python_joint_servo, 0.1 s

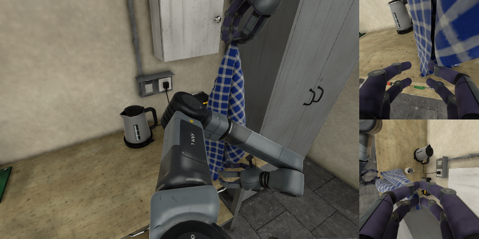R joints 126 -2 -82 58 114 -80 19, 654 256 636, 28 48 -83, 58 61 54, 0, tips 22 -5 176, 22 7 177, -22 9 177, -22 -10 176. L joints 94 24 -120 102 -126 109 39, 555 201 90, 37 76 -53, 80 -56 -23, 36, tips 22 28 176, 22 -28 176, -22 -27 176, -22 28 176. Torso joints 755. Camera 3 223 748, 78 26 -57, 31 -95 -2
right.servo_j([2.193, -0.031, -1.429, 1.016, 1.991, -1.388, 0.338])
right.gripper.move(0.000)
right.move_thumb(0.022, -0.005, 0.176)
right.move_index(0.022, 0.007, 0.177)
right.move_middle(-0.022, 0.009, 0.177)
right.move_ring(-0.022, -0.010, 0.176)
left.servo_j([1.639, 0.411, -2.103, 1.774, -2.203, 1.898, 0.681])
left.gripper.move(0.036)
left.move_thumb(0.022, 0.028, 0.176)
left.move_index(0.022, -0.028, 0.176)
left.move_middle(-0.022, -0.027, 0.176)
left.move_ring(-0.022, 0.028, 0.176)
torso.move(0.755)

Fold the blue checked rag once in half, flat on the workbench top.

right.move_thumb(0.022, 0.029, 0.154)
right.move_index(0.022, -0.043, 0.140)
right.move_middle(-0.022, -0.039, 0.142)
right.move_ring(-0.022, 0.038, 0.143)
left.servo_j([1.639, 0.412, -2.103, 1.775, -2.203, 1.897, 0.681])
left.move_middle(-0.022, -0.028, 0.176)
left.move_ring(-0.022, 0.027, 0.177)
